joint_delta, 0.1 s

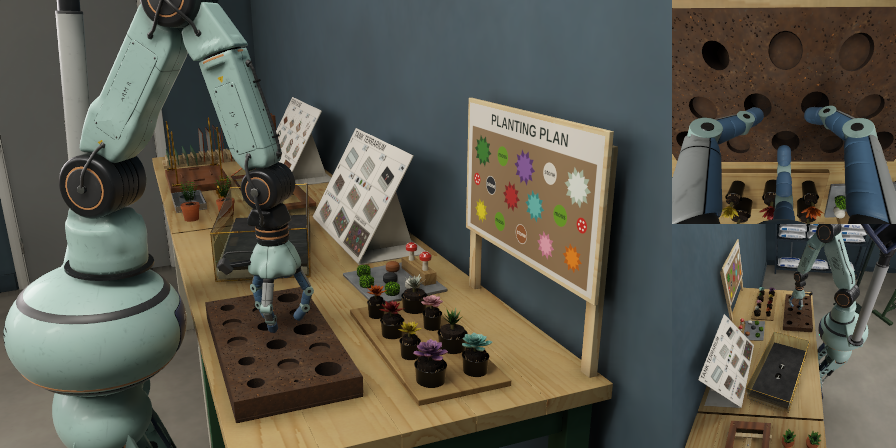R joints 34 22 138 9 17 -101, 270 -184 78, 0 0 -100, 51 86 0, 55, tips 0 -35 147, 31 17 147, -31 18 147. Torso joints 317. Base. Camera 60 -1293 626, 27 91 -32, 95 -30 -4

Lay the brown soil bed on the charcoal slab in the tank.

R495542499523460481501t500500500i500500500m500500500 B500500500
